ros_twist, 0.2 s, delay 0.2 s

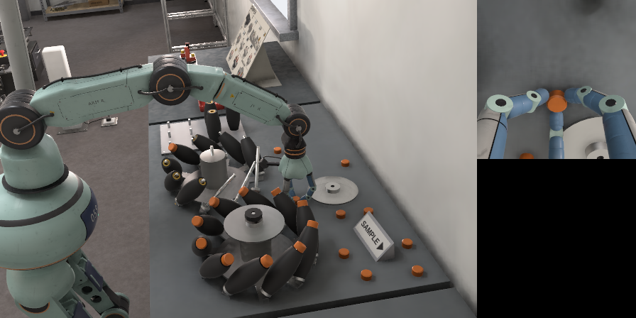R 674 34 16, 0 0 -100, 71 70 0, 24, tips 0 -20 146, 18 10 145, -17 10 146. Base. Camera 466 -1203 895, 3 86 -51, 99 -8 -7

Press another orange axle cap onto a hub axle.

twist: {linear: {x: 0.000, y: 0.000, z: 0.010}, angular: {x: 0.00, y: 0.00, z: 0.00}}
gripper: {position: 0.005}
thumb: {thumb_x: 0.000, thumb_y: 0.063, thumb_z: -0.038}
index: {index_x: -0.079, index_y: -0.045, index_z: -0.059}
middle: {middle_x: 0.078, middle_y: -0.045, middle_z: -0.063}
cmd_vel: {linear: {x: 0.000, y: 0.000}, angular: {z: 0.00}}
